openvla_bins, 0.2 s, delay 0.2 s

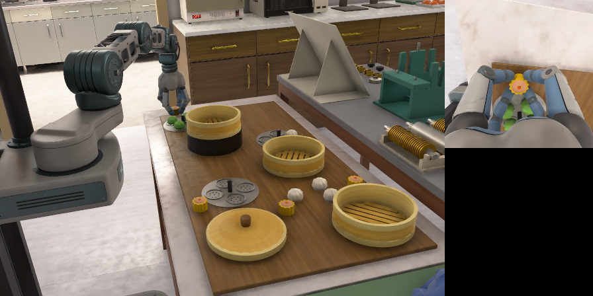R -187 -155 1692, 7 87 48, 91 15 -39, 32, tips 0 -25 157, 26 0 157, 0 25 158, -26 0 157. Base. Camera 1306, -5 -91 -42

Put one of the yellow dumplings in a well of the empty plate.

137 124 93 126 128 129 27 128 128 128 128 128 128 128 128 128 128 128 128 128 128 128
